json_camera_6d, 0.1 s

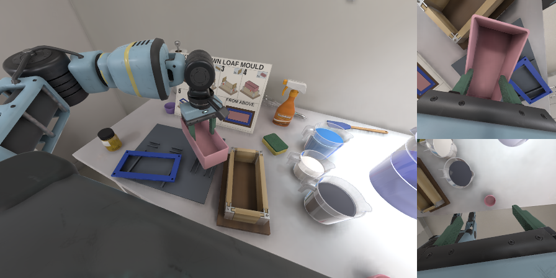R 417 114 165, 0 68 73, 94 25 -23, 110. L -19 -18 498, 1 68 73, -89 34 -30, 58. Base. Head 20 47. Camera 511, 0 -69 -73
{"right": {"position": [0.417, 0.114, 0.165], "rotation": [0.341, -0.686, 0.643, 0.940, 0.248, -0.234], "gripper": 0.110}, "left": {"position": [-0.019, -0.018, 0.498], "rotation": [0.454, 0.653, -0.607, -0.891, 0.337, -0.304], "gripper": 0.058}, "base": [0.000, 0.000, 0.000], "head": [0.349, 0.815]}

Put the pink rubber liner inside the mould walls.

{"right": {"position": [0.417, 0.115, 0.165], "rotation": [0.341, -0.686, 0.642, 0.940, 0.249, -0.233], "gripper": 0.110}, "left": {"position": [0.017, 0.001, 0.475], "rotation": [0.304, 0.698, -0.649, -0.953, 0.227, -0.201], "gripper": 0.064}, "base": [0.000, 0.000, 0.000], "head": [0.349, 0.815]}
